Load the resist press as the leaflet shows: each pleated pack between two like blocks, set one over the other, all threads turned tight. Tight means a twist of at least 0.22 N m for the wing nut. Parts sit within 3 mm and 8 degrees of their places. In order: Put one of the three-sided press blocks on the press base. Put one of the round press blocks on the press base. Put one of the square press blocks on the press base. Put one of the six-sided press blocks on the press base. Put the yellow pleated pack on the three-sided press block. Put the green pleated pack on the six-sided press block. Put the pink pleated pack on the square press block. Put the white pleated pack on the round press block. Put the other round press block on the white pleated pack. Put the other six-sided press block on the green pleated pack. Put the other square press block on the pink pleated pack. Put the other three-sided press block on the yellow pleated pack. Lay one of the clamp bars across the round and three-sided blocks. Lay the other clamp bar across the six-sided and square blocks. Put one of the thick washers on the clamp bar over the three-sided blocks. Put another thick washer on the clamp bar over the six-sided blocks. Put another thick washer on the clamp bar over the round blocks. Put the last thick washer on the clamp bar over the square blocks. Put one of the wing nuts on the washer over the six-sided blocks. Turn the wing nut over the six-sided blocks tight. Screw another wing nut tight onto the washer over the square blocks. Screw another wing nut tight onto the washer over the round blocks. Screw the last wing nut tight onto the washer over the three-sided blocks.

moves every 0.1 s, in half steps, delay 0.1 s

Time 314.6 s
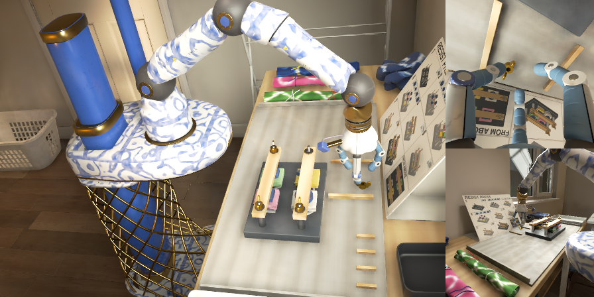C536 R557693471503600509534490594045t500470647i527516647m474515647e493588497

R506492484487508506500t500505500i495497500m505497500
R506498486487508506500t500505498i494497498m505497498
R504500491490506503500t500511496i486492494m513493494
R501500498t500501500i499499500m501500500
hold
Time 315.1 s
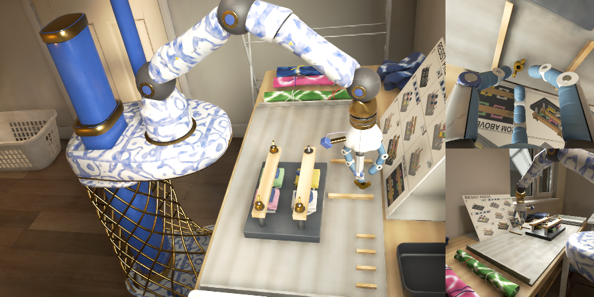C536 R558692467500600500540500592020t500481645i515509644m485509644e495589500

Rt500495502
hold
hold
R500512500
R501526502
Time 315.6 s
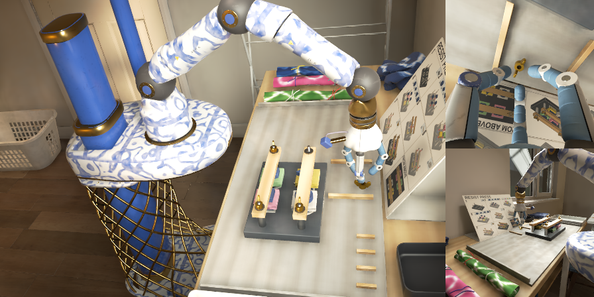C536 R558692467500600500540500592030t500477647i520511647m480512646e496589500

R501532502500498500500
R500530500
R498524501
R500518500
hold
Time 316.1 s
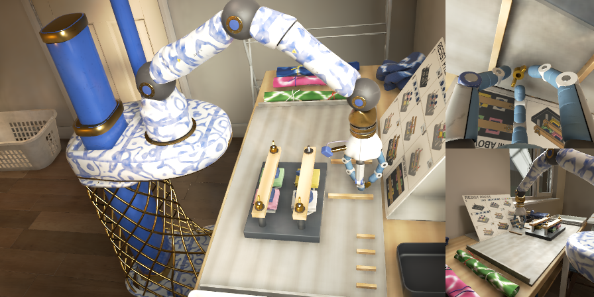C536 R558699468500600500539500592030t500477647i520511647m480512646e498593499

hold
hold
Rt500503500i497499500m502499500
Rt500505500i495498500m504498500
Rt500505500
Rt500505500i495497500m504497500
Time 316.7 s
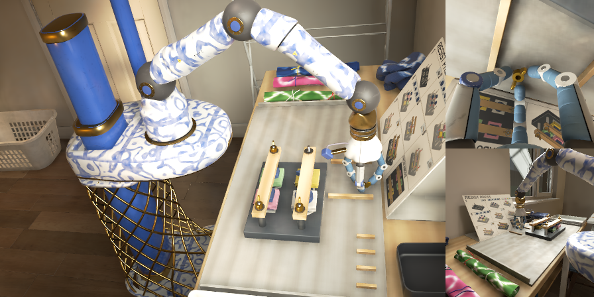C536 R558700468500600500539500592024t500480647i517510647m482511646e498593499

Rt500505500i496497500m504497500
Rt500505500i496497500m504497500
Rt500500499m504497500
Rt500499499i500499499m505497499
Rm505497499
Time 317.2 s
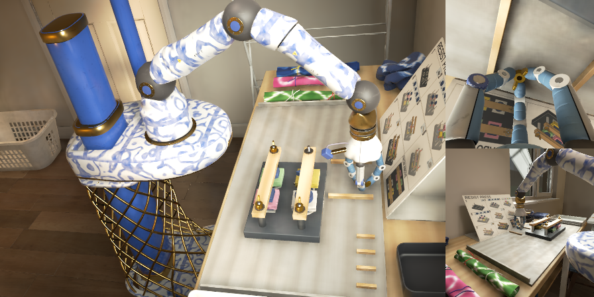C536 R558700468500600500539500592016t500483647i514508647m487508647e498593499

Rt500507498i494497497m504497498
Rt500511496i488494495m507495495
Rm507495495
Ri490492494m508495495
R500496500
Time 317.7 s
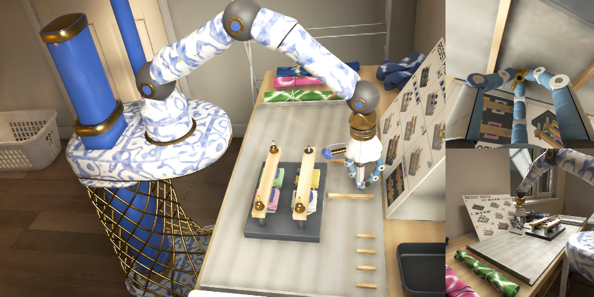C536 R558700468500600500539500592013t500485646i512509647m488506646e498593499

R498488501m508496496
R491470505i491492495
R480452512
R461432524
R441420535
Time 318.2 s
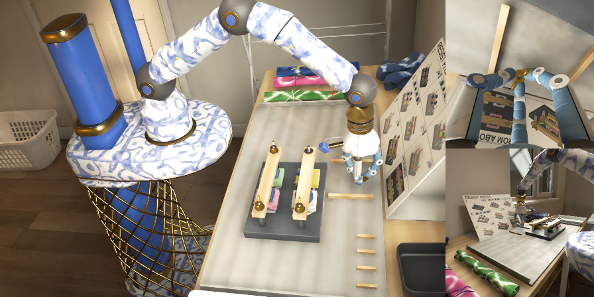C536 R555692469500600500539500592013t500485646i512508647m489507646e492584502

R426418546t500509496i490490494m509496495e433416544
R419424552502498501500t500510496i489489493m510495495
R418438555t500511495i487489492m511494494
R421454550t500512495m511494494
R442482537t500512494i486489491
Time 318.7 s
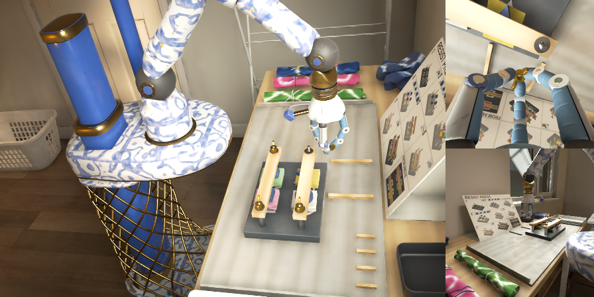C536 R535673482501600500538500592012t500485647i513507647m489506646e472563513

R465506522
R486512510
hold
R498500501
hold
